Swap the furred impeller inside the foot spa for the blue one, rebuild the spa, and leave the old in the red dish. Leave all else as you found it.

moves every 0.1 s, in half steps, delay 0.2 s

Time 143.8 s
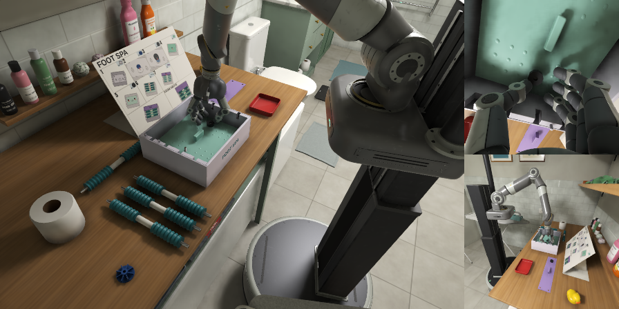C544 R486664471495600501401495516035t500474674i530530678m500532678r470516679e512519412

R472502502t500496503
R475500497t500489504
R477498491t500488504
R479500485t500491502e494508478
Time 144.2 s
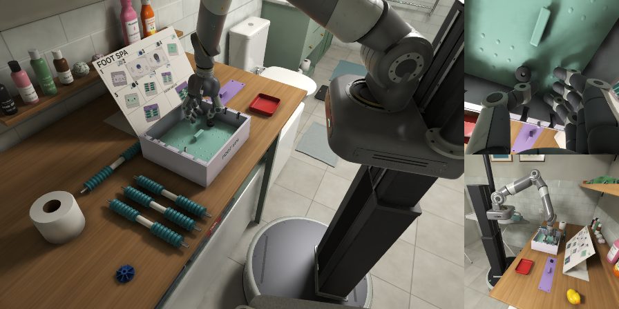C544 R480665472495600501401495516031t500478674i530530678m500532678r470516679e510522412

R485500479t500491502
R490500476t500488502
R497500473t500486502
R504502474t500485502
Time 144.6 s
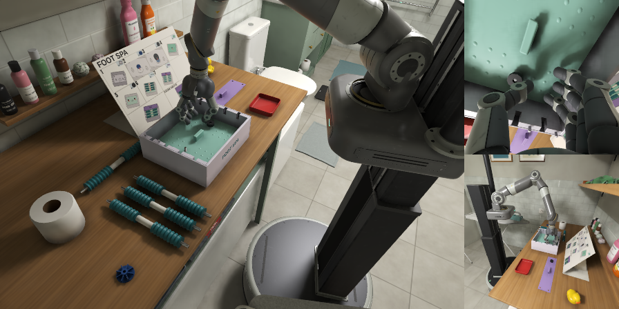C544 R476664469495600501401495515037t500472675i530530678m500532678r470516679e509522408

R510504473t500484502
R519504474
R529502481t500486503
R531502491t500490503
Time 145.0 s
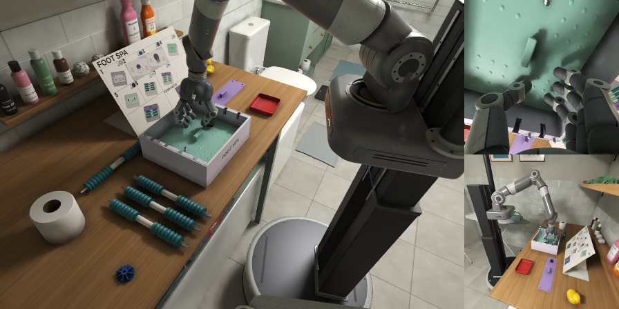C544 R476664463494600501401494515041t500468675i530530678m500532678r470516679e510521405

R532502501t500497502
R530500507t500508500
R523498512t500516497
R520500517t500514497
